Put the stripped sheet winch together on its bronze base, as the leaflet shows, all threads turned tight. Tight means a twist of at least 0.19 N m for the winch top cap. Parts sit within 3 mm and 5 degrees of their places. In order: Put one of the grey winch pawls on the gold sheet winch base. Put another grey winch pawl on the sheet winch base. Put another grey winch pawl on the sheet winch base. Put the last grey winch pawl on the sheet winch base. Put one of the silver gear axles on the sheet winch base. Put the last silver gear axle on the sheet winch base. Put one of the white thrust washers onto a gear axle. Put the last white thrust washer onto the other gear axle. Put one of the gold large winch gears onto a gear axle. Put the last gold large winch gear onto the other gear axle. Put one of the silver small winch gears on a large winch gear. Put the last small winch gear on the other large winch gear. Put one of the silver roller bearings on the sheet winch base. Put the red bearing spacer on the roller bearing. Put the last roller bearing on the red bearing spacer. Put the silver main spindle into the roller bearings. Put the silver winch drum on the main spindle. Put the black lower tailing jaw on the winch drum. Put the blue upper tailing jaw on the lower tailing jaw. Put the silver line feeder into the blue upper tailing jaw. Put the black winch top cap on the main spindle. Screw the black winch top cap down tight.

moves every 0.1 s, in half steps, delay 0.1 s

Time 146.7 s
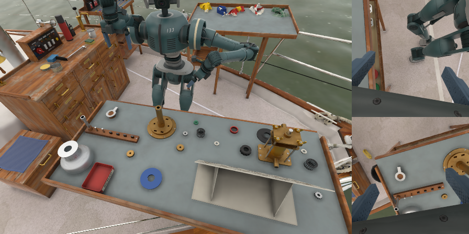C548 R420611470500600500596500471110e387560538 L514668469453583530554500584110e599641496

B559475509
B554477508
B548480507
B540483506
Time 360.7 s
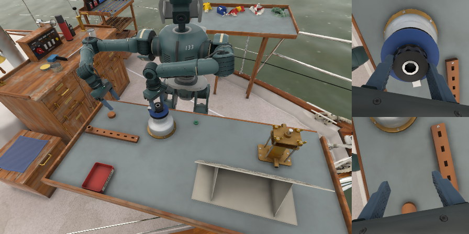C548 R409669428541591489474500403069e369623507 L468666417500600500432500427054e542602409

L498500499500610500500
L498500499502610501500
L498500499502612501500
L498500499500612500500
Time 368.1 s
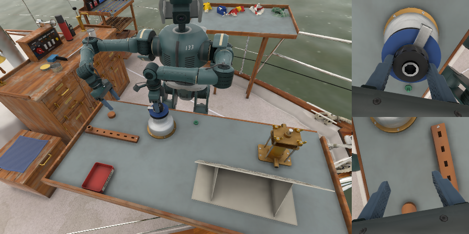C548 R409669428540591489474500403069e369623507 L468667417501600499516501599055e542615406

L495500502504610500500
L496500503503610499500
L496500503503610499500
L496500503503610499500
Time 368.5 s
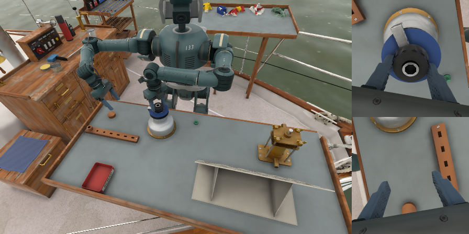C548 R409669428540591489474500403069e369623507 L468667417500600499582501558055e542617405

L496500503504610497500
L496500503502608496500
L496500503501608498500
L496500503501610498500
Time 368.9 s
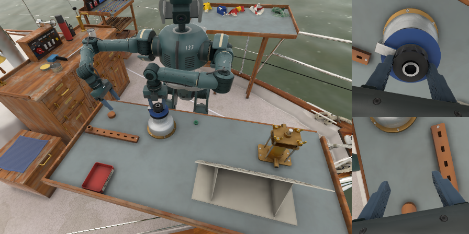C548 R409669428540591489474500403069e369623507 L468667417499600500599501484055e542620405

L498500504501612498500
L498500504501612498500
L498500504498602499511
L499500502498566499500
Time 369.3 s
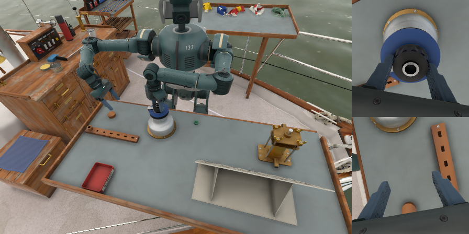C548 R409669428541591489474500403069e369623507 L468667417500600501558501418055e542622405

L499500502
L500500500501504498500
L500500500500494500500
L500500500500456500500
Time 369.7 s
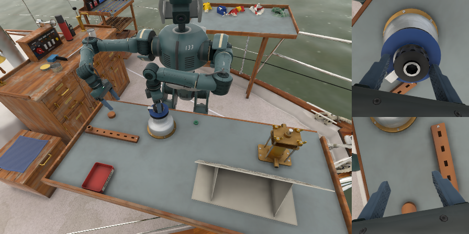C548 R409669428541591489474500403069e369623507 L468667417500600500532500405066e541622405

L500500500500416500500e502488501
L500500500500394500500
L500500500500392500500
L500500500500392500500
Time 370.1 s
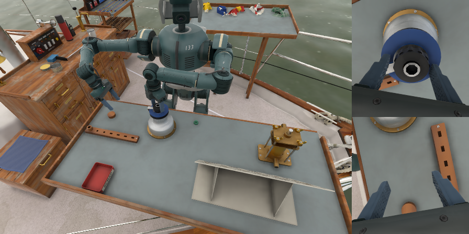C548 R409669428541591489474500403069e369623507 L468667417500600500573500432066e541620405

L500500500500392500500
L500500500498392499500
L500500500498390499500
L500500500499390502500
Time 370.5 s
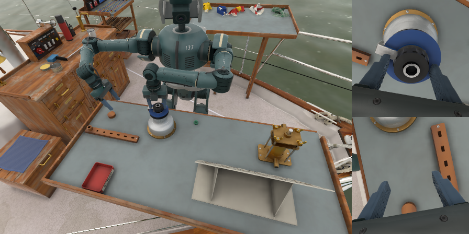C548 R409669428541591489474500403069e369623507 L468667417500600500600500503066e541619405

L500500500499392502500
L500500500500392500500
L500500500500392500500
L500500500500392500500e501482503
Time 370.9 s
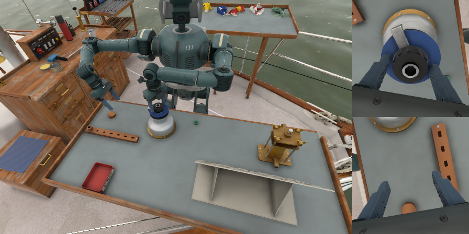C548 R409669428541591489474500403069e369623507 L468667417500600500568500573066e542617405

L500500500500390500500
L500500500498392499500
L500500500498392499500
L500500500499392502500
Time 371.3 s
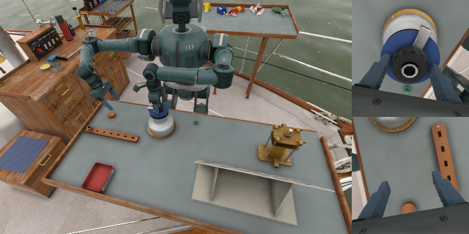C548 R409669428541591489474500403069e369623507 L468667417500600500496500600066e542614406

L500500500499390502500
L500498500500390500500
L500498500500392500500
L500500500500392500500
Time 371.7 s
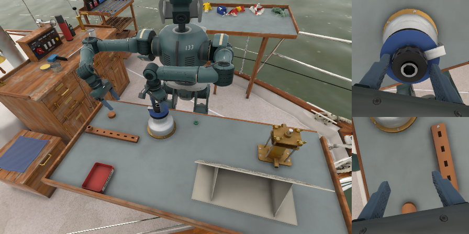C548 R409669428541591489474500403069e369623507 L468667417500600500427500568066e542611406

L500500500498392499500
L500500500498390499500
L500500500500398500500e499478506
L500500500500436500500
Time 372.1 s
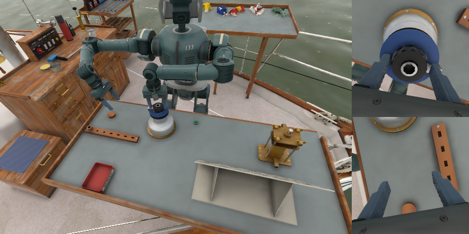C548 R409669428541591489474500403069e369623507 L468667417500600500400500496066e542608407

L500500500500476500500
L500500500500496500500
L501500498500500500482
hold
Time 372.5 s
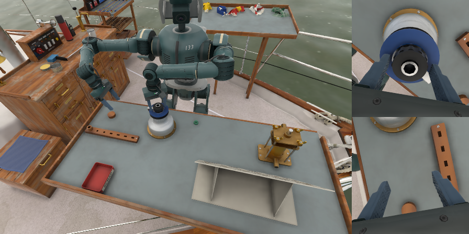C548 R409669428541591489474500403069e369623507 L468667417500600500405500468066e542606408

L500500500
hold
hold
L498500499499500502492
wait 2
L498500499500546500500
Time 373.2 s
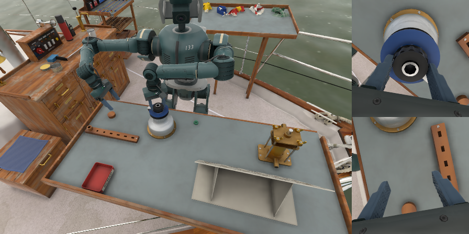C548 R409669428541591489474500403069e369623507 L468667417500600500405500468055e542606408

L498500499500592500500
L498500499502612501500
L498500499502612501500
L496500500502614501500
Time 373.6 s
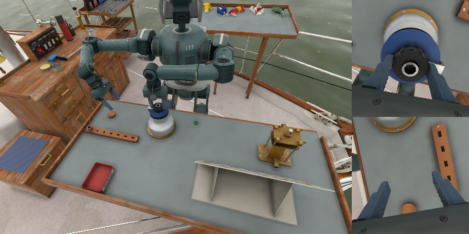C548 R409669428540591489474500403069e369623507 L468667417500600500404500528055e542609407

L496500500500614500500
L496500500502614501500
L496500500502614501500
L496500500502616501500
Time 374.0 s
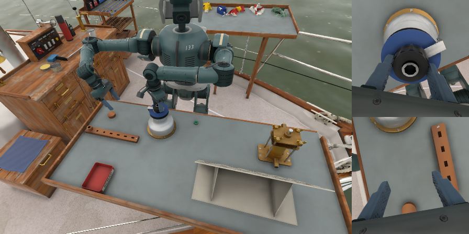C548 R409669428540591489474500403069e369623507 L468667417501600500455501589055e542612406

L496500500502614501500
L495500502502614501500
L495500502502614501500
L495500502504614502500
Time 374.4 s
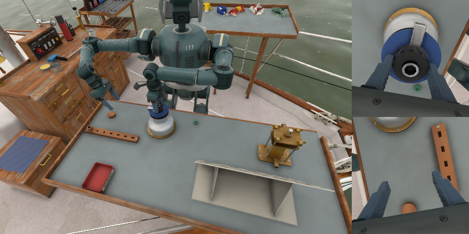C548 R409669428540591489474500403069e369623507 L468667417501600499534501594055e542615406

L495500502504608500500
L496500503503568499500
L496500503503528499500
hold
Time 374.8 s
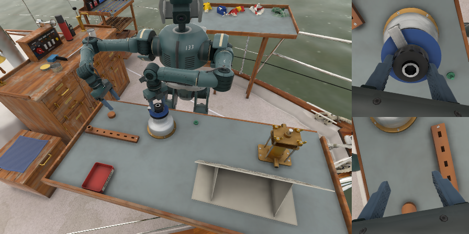C548 R409669428540591489474500403069e369623507 L468668417500600499581501558055e542618405

hold
L496500503503512499500
L496500503503522499500
L496500503503528499500
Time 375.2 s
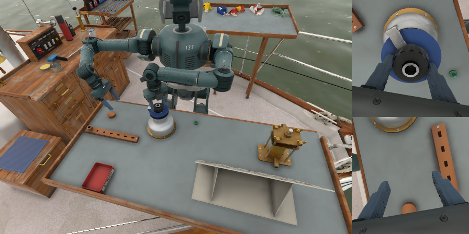C548 R409669428540591489474500403069e369623507 L468668417500600499585501553055e542618405

L496500503503530499500
L496500503503530499500
L496500503503530499500
L496500503503530499500
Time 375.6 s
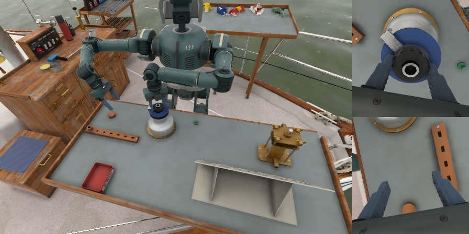C548 R409669428540591489474500403069e369623507 L468668417499600499594501534055e542619405

L496500503501530498500
L496500503501528498500
L496500503501528498500
L496500503501530498500
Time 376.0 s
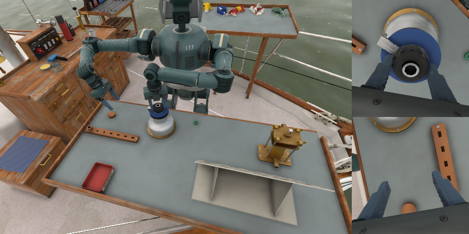C548 R409669428540591489474500403069e369623507 L468668417499600499599501514055e542619405

L496500503501530498500
L496500503501530498500
L496500503501530498500
L496500503501530498500
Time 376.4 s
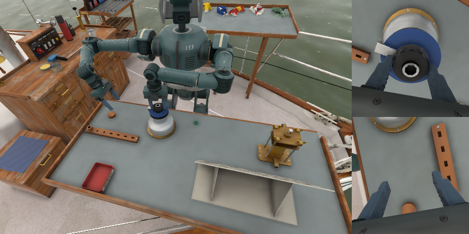C548 R409669428540591489474500403069e369623507 L468668417499600499600501493055e542620405

L496500503501530498500
L496500503501530498500
L496500503501530498500
L496500503501530498500
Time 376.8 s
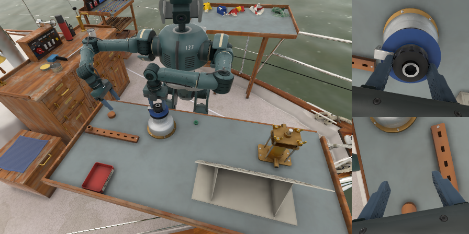C548 R409669428540591489474500403069e369623507 L468668417499600500596501473055e542620405

L496500503501530498500
L496500503501524498500
L496500503501516498500
L496500503499512497500
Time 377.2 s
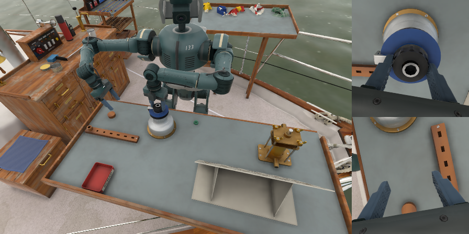C548 R409669428540591489474500403069e369623507 L468668417499600500590501457055e542621405

L500500500500498500500
hold
hold
hold
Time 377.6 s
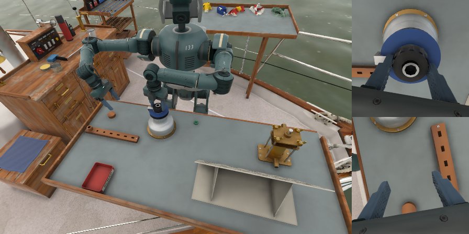C548 R409669428541591489474500403069e369623507 L468668417499600501590501456055e542621405

hold
L498500499500498500510
hold
hold
hold
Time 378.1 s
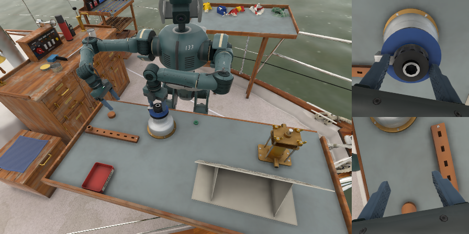C548 R409669428541591489474500403069e369623507 L468668417499600501590501456065e542621405

L502496501
L502476501
L504454500500498500500
L515444501500492500500
L536448500500486500500
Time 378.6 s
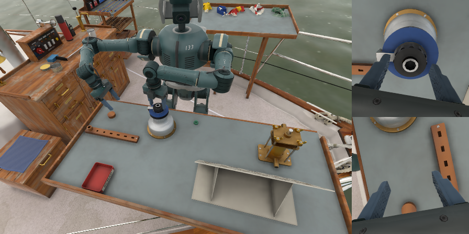C548 R409669428541591489474500403069e369623507 L468663417499600501590501457065e542619405

L560458496500480500500
L579470494500476500500
L589480495500472500500e590474502
L592484494500470500500e596468509
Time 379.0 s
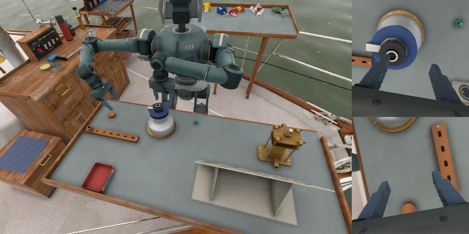C548 R409669428541591489474500403069e369623507 L480654416499600500595501470065e553614404

L590486493501470498500e594478513
L586490493501472498500
L574492494501476498500
L555494496500482500500
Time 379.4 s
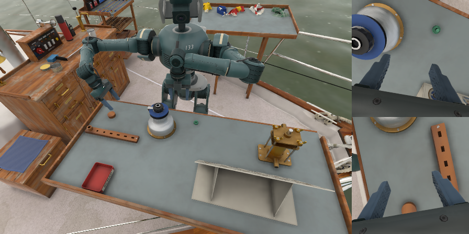C548 R409669428541591489474500403069e369623507 L498651415499600500600501491065e572610407

L530496499
L510498498
L500500500501500498500
hold
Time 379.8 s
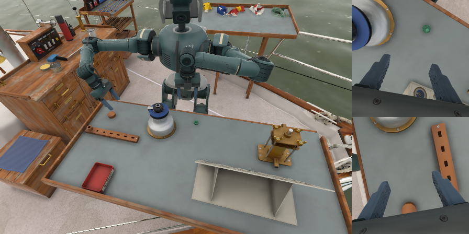C548 R409669428541591489474500403069e369623507 L506650415499600500600501499065e580611409

hold
hold
hold
hold
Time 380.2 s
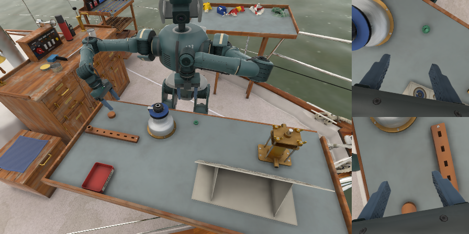C548 R409669428541591489474500403069e369623507 L506650415499600500600501499065e580611409

hold
hold
hold
hold
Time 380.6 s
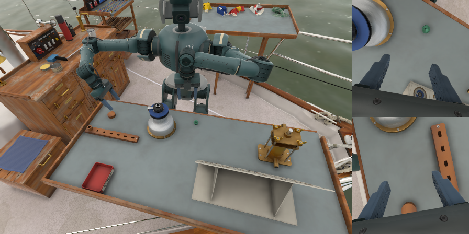C548 R409669428541591489474500403069e369623507 L506650415499600500600501499065e580611409

hold
hold
hold
hold
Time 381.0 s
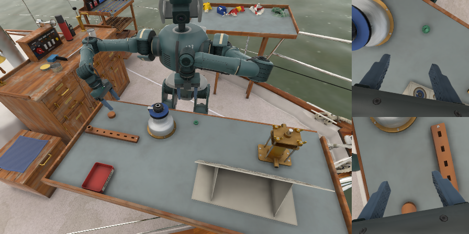C548 R409669428541591489474500403069e369623507 L506650415499600500600501499065e580611409

done
